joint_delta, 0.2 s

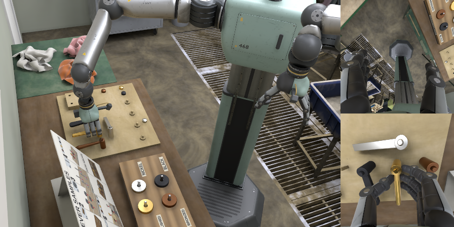R joints 83 81 -117 84 -59 5 55, 372 -586 54, -5 6 -100, 78 63 -1, 10, tips 0 -15 144, 23 17 146, 0 12 147, -23 12 146. L joints 128 33 -96 125 -83 35 -88, 394 116 428, 0 0 -100, 0 -100 0, 126, tips 0 76 145, 23 -74 147, 0 -74 147, -23 -74 147. Torso joints 881. Base. Camera 1307 -10 1160, -71 -18 -68, -31 95 6

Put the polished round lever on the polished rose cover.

R522518517522462489500490t500520491i500488496m500487495r500488495 L500501501502500500501500 B500500500
